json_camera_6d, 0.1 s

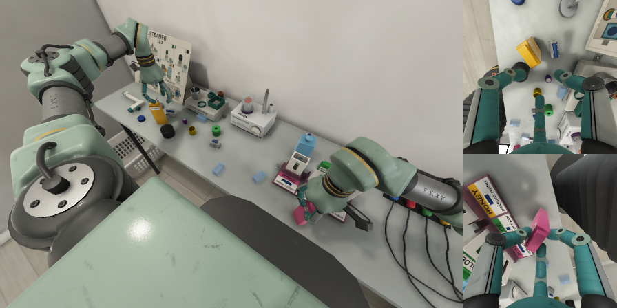R 226 157 486, 0 59 81, -100 7 -5, 25, tips 0 -23 146, 16 12 145, -15 12 145. L -306 -246 736, 1 58 81, -5 -81 58, 54, tips 0 35 147, 30 -17 146, -30 -18 146. Base. Camera 601, 0 -59 -81
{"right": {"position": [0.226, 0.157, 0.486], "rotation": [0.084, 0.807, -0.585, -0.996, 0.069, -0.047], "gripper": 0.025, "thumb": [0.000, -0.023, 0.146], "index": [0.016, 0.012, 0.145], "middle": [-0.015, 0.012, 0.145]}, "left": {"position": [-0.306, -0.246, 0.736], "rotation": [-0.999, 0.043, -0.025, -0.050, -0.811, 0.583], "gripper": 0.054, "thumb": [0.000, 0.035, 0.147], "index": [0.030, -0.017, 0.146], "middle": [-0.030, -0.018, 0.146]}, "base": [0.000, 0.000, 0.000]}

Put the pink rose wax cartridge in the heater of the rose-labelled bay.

{"right": {"position": [0.228, 0.117, 0.469], "rotation": [0.205, 0.792, -0.576, -0.979, 0.167, -0.118], "gripper": 0.010, "thumb": [0.000, -0.007, 0.140], "index": [0.005, 0.000, 0.138], "middle": [-0.006, 0.000, 0.139]}, "left": {"position": [-0.307, -0.246, 0.736], "rotation": [-0.999, 0.044, -0.024, -0.050, -0.811, 0.583], "gripper": 0.054, "thumb": [0.000, 0.035, 0.146], "index": [0.030, -0.017, 0.146], "middle": [-0.030, -0.018, 0.146]}, "base": [0.000, 0.000, 0.000]}
